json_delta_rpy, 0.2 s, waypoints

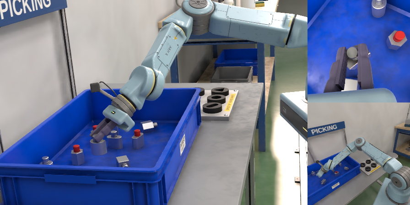R 763 178 104, 75 36 -55, 43 -90 0, 17. Base. Camera 652 1331 542, -4 -95 -30, -99 7 -8

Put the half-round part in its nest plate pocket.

{"arm": {"position": {"x": -26.6, "y": -40.3, "z": 24.0}, "rotation": {"roll": 0.0, "pitch": 0.0, "yaw": -5.5}, "grip": 0.00}}
